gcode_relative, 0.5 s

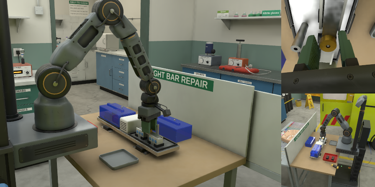R 438 -72 92, 0 0 -100, -96 -29 0, 34. Base. Camera -241 -951 513, 57 79 -23, 81 -58 2

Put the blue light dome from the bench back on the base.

G91 G1 X10.4 Y4.8 Z26.8 A0.0 B0.0 C-1.0 S34.0
